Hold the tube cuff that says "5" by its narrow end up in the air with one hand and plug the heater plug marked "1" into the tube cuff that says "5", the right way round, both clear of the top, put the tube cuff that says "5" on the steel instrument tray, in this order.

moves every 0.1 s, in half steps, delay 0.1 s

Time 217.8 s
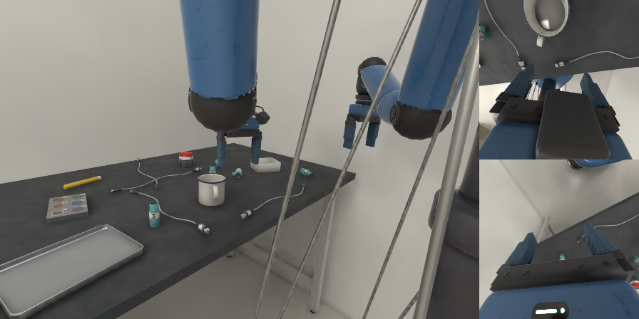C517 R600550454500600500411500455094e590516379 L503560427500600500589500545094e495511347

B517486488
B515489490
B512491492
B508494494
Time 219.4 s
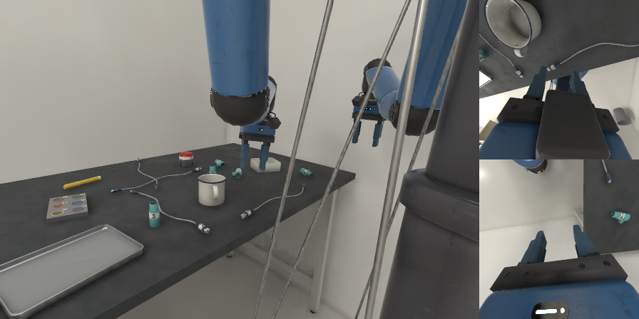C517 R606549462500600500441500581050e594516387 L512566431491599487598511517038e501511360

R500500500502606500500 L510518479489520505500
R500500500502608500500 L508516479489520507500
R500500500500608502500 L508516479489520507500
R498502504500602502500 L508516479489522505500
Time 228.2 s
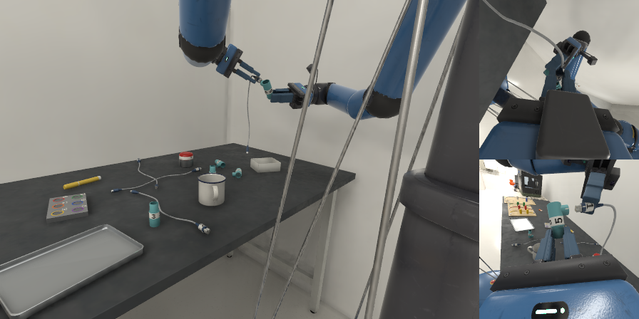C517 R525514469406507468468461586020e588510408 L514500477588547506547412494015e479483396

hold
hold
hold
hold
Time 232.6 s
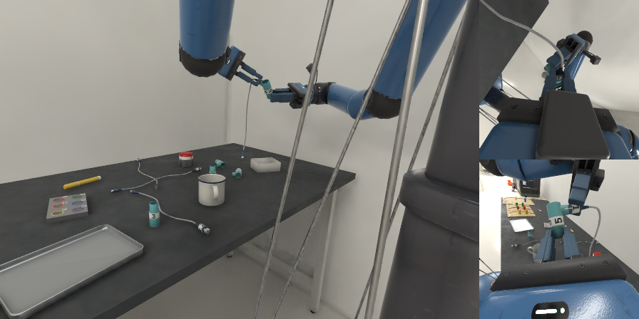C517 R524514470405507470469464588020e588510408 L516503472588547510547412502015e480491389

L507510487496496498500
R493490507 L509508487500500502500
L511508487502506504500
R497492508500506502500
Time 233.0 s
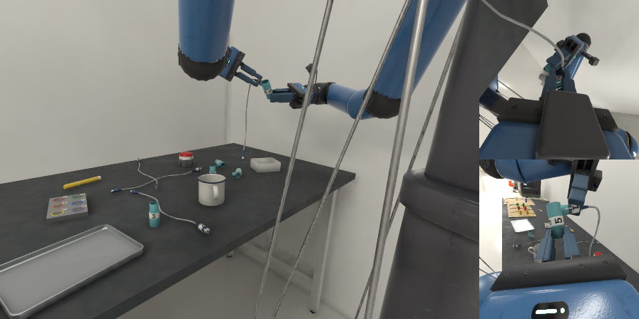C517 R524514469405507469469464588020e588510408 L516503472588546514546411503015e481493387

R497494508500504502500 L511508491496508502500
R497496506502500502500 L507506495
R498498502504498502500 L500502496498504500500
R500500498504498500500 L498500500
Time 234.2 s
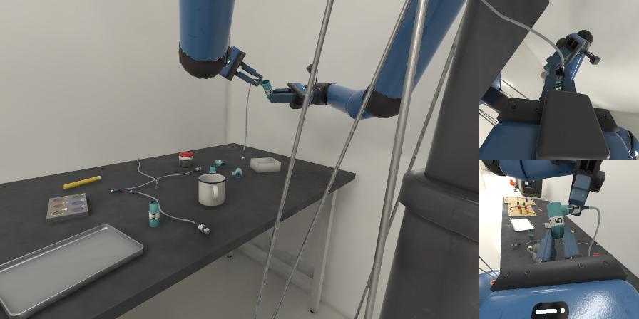C517 R524514469406507468468461586020e588509409 L516503472588547511547412503015e481492388

hold
L498498500
L484490498
L466482496
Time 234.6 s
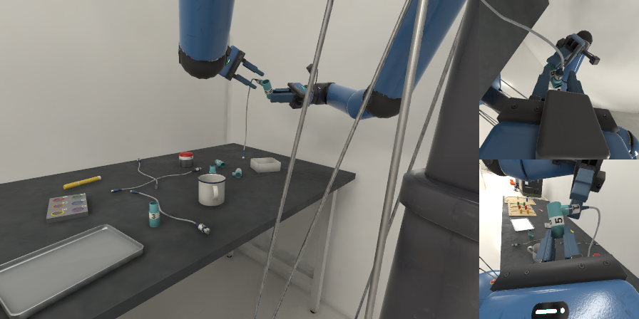C517 R525514469406507468467461586020e588509409 L514502472588547512547412503036e480491388

R500500500 L452474493
L445470492
L442470494
L446472496500500498500
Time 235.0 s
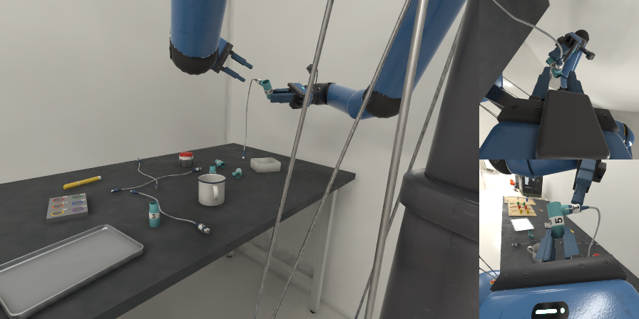C517 R525514469406507468467461586020e588509409 L503496470588547512547412503036e474489390

L468482497
hold
hold
L502500500
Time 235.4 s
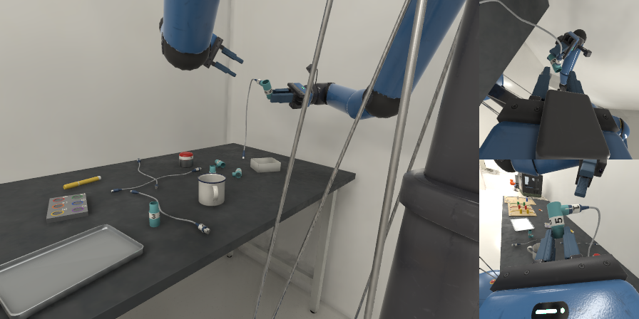C517 R525514469406507468467461586020e588509409 L499494470588546512546411503036e472488390

hold
hold
B500502504
B499508515
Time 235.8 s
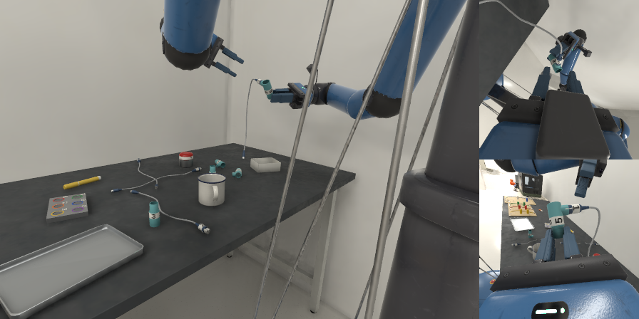C517 R524514469406507467467461586020e587509409 L498494470588546512546411503036e471488390

B497518531
B495526546
B493533557
B492537564
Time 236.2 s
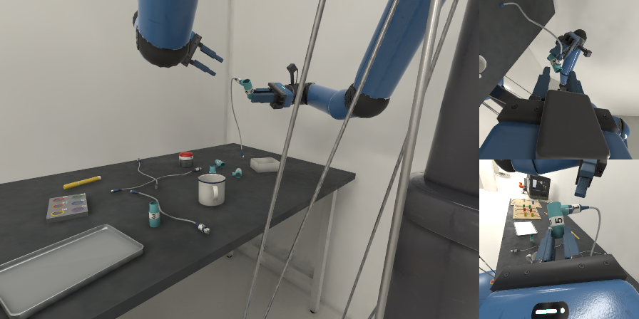C517 R498514459411506455456461581020e569509407 L473494456586546523545411509036e456488373

B492538568
B492536566
B493533560
B494528550
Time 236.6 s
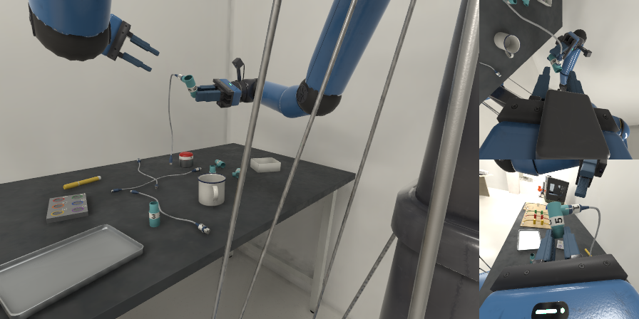C517 R460514434422507438441461571020e540509398 L435494426580545540542411517036e437488342

B496520537
B498511521
hold
hold
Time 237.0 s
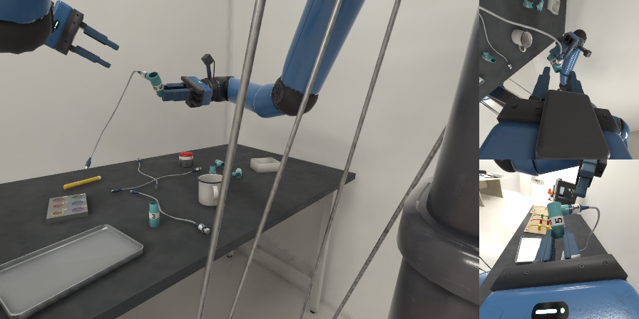C517 R448514423426507433436461566020e531509394 L423494413576545546541411520036e431488330

L507500509
hold
hold
hold
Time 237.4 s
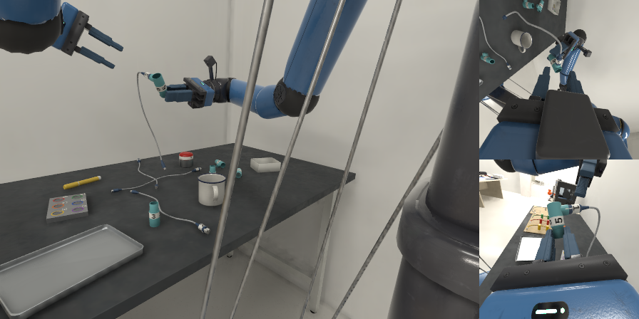C517 R449514425426507433436461566020e531509394 L425494416576546546541411521036e432488331

hold
hold
hold
hold
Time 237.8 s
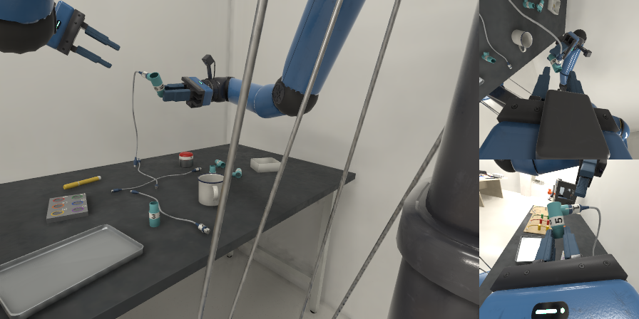C517 R448514424426507433436461566020e531509394 L424494415576546546541411520036e431488331

hold
hold
hold
hold
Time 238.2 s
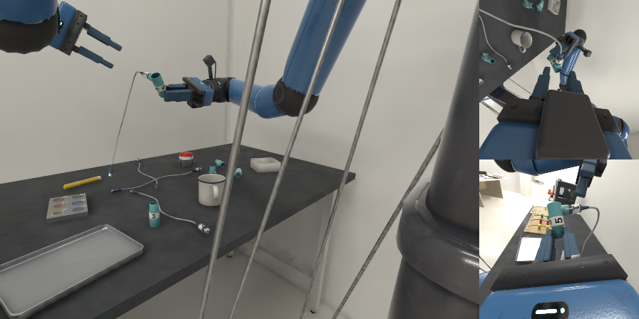C517 R449514424426507433436461566020e531509394 L424494415576546546541411520036e432488331

hold
hold
hold
hold
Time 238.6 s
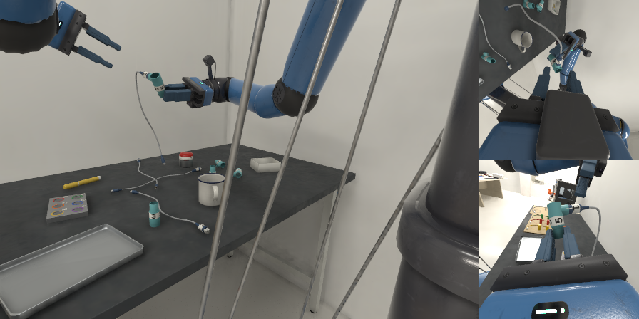C517 R449514424426507433436461566020e531509394 L425494415576546546541411520036e431488331

hold
hold
hold
hold
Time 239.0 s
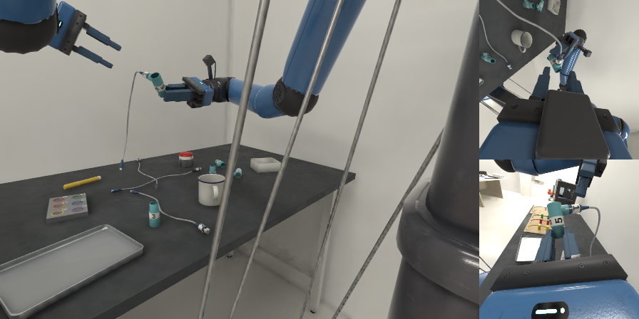C517 R449514424426507433436461566020e531509394 L424494415576546546541411520036e431488331

hold
hold
R500526484505500492500
R497554470509500487500
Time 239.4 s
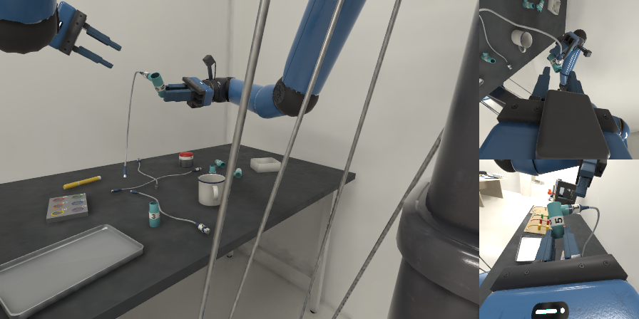C517 R449516423426510433435462566020e531510393 L424494415576546546541411520036e431488331

R496566459512502483500
R497570455514502481500
R495570453516500482500
R493570453516500482500
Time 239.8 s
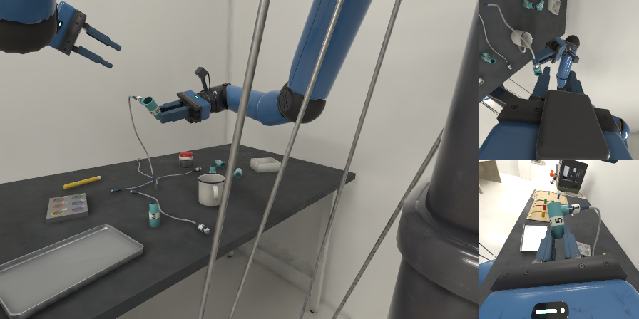C517 R447531414428526435431464562020e533513385 L424494415576546546541411520036e431488331

R491568451514502481500
R489566449514502481500
R487562448514500479500
R486562446514500479500
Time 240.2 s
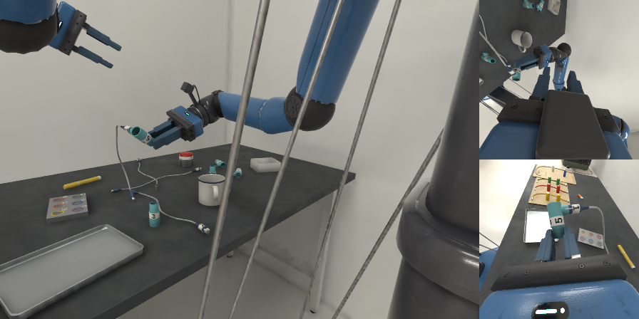C517 R445546402433543439426468559020e535515377 L424494415576546546541411520036e431488331

R484560446516502482500
R484560444514502481500
R484556444514500483500
R482554444514500481500
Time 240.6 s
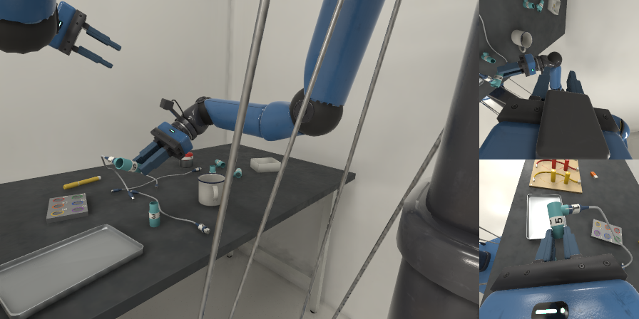C517 R441560390440559446422473556020e537516371 L424494415576546546541411520036e431488331

R480552444516500482500
R480552444516502484500
R480552442514502483500
R480550440514500481500
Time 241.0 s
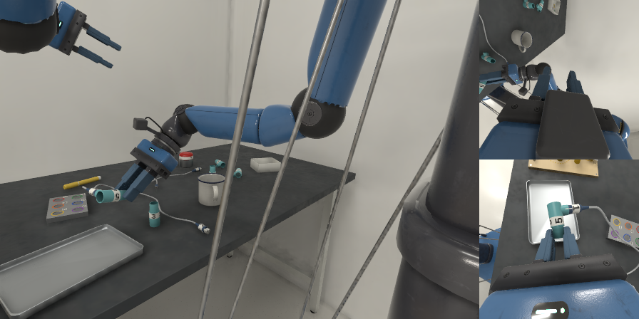C517 R436572377449572453419477554020e536516368 L424494415576546546541411520036e431488331

R478546441514500483500
R476544441514502483500
R476544443514502483500
R479542448514500485500
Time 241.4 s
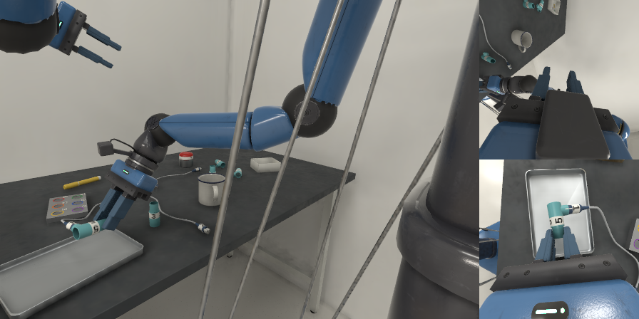C517 R431582364459583462416483552020e530515366 L425494415576546546541411520036e431488331

R484538460511500489500
R491536473507500493500
R497530488
R500522496
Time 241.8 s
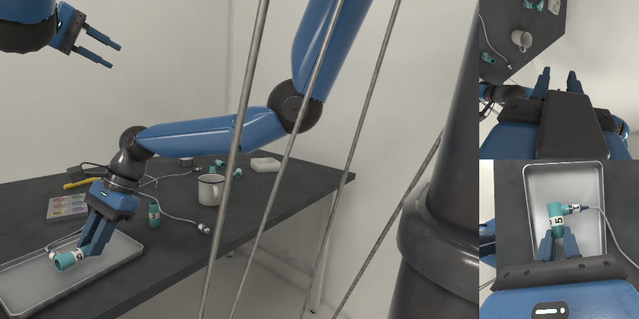C517 R428591358465588467415485551020e524514365 L424494415576546546541411520036e431488331

R500512500500500500500
hold
hold
R502500500
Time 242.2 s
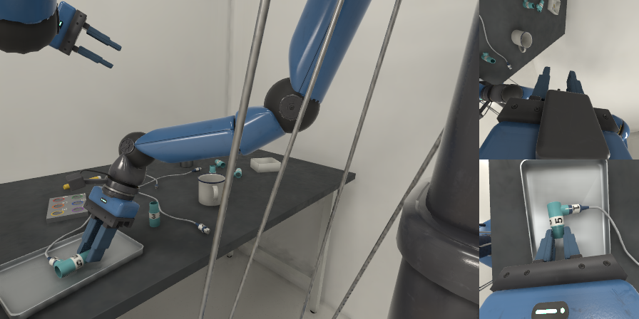C517 R428592358465588467415485551020e524514365 L425494415576546546541411520036e432488331

hold
R500500500500500500520
hold
hold
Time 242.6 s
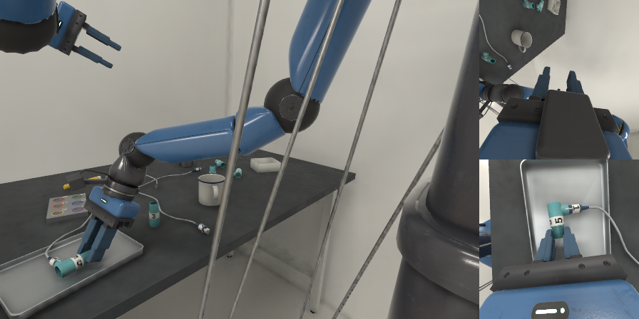C517 R428592358464588467415485551020e523514365 L424494415576546546541411520036e431488331

hold
hold
hold
R502496500
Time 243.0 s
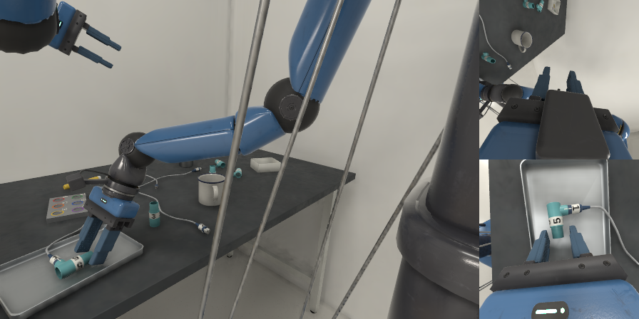C517 R428592358465588467415485551040e523514365 L424494415576546546541411520036e431488331

R509480507
R515460514
R516444516
R518434516
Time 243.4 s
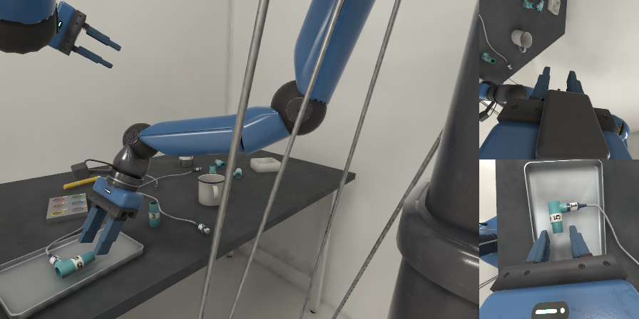C517 R431584360465588467415485551040e528515365 L424494415576546546541411520036e431488331

R516424516
R517418514
R515422514
R513432511
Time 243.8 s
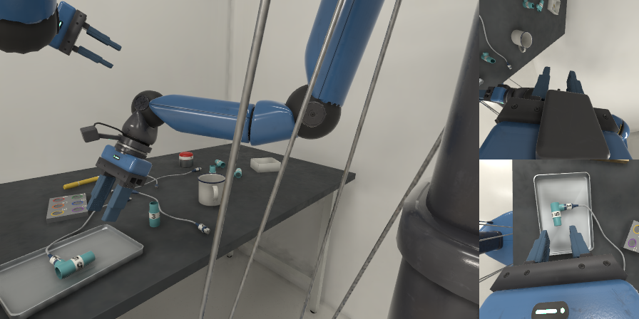C517 R435567364464588467416485551040e534516364 L424494415576546546541411520036e431488331

R506460505
R502488500
hold
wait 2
R500498500
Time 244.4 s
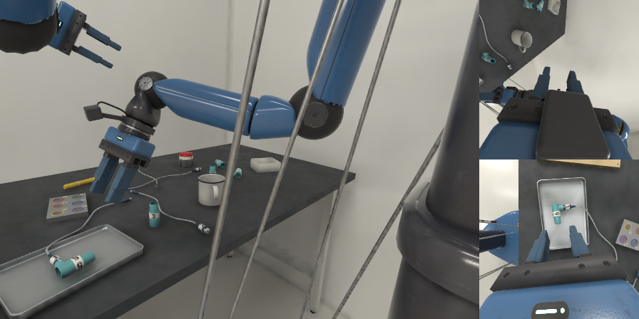C517 R436562365465588467415485551040e534516365 L424494415576546546541411520036e431488331

R498498500
hold
R500500498
hold
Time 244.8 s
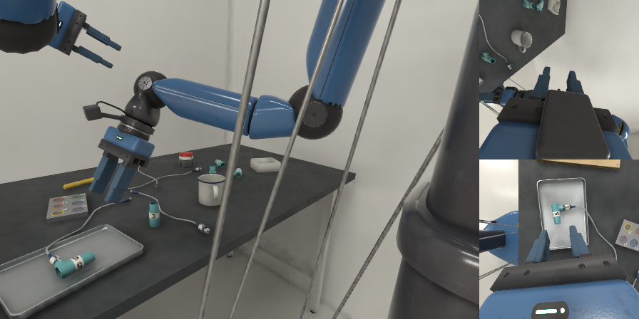C517 R435562364465588467415485551040e534516365 L424494415576546546541411520036e431488331

hold
hold
hold
hold
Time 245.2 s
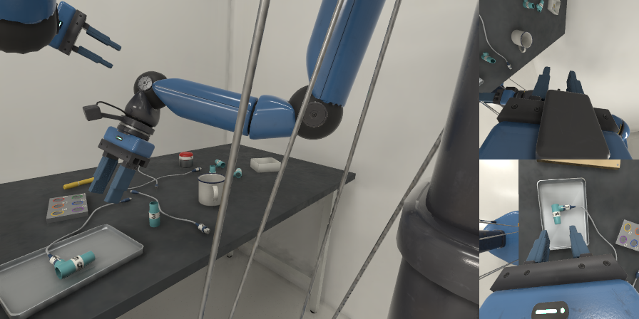C517 R435562364465588467415485551040e534516365 L424494415576546546541411520036e431488331

hold
